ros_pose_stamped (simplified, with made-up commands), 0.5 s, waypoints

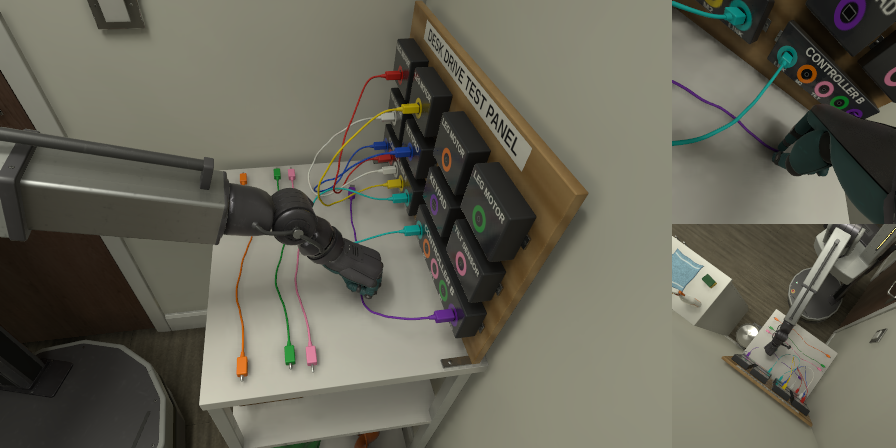R 756 250 19, 1 0 -100, 99 15 1, 0, tips 16 43 124, 16 60 122, 6 38 88, -9 31 78, -18 32 70. Base. Camera 758 -191 644, -7 69 -72, 99 13 2
pose: {position: {x: 0.7564, y: 0.2496, z: 0.0194}, orientation: {x: 0.653, y: 0.758, z: 0.001, w: 0.003}}
gripper: {position: 0.0000}
thumb: {thumb_x: 0.0162, thumb_y: 0.0426, thumb_z: 0.1236}
index: {index_x: 0.0160, index_y: 0.0604, index_z: 0.1219}
middle: {middle_x: 0.0057, middle_y: 0.0375, middle_z: 0.0880}
ring: {ring_x: -0.0085, ring_y: 0.0313, ring_z: 0.0783}
little: {little_x: -0.0181, little_y: 0.0322, little_z: 0.0703}
base: {forward: 0.0000, left: 0.0000, turn_left: 0.000}

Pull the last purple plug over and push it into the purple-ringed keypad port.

pose: {position: {x: 0.7590, y: 0.2374, z: 0.0219}, orientation: {x: 0.760, y: 0.650, z: 0.001, w: 0.003}}
thumb: {thumb_x: 0.0153, thumb_y: 0.0449, thumb_z: 0.1226}
index: {index_x: 0.0156, index_y: 0.0653, index_z: 0.1229}
middle: {middle_x: 0.0060, middle_y: 0.0358, middle_z: 0.0867}
ring: {ring_x: -0.0086, ring_y: 0.0316, ring_z: 0.0783}
little: {little_x: -0.0181, little_y: 0.0329, little_z: 0.0703}
base: {forward: 0.0000, left: 0.0002, turn_left: 0.000}
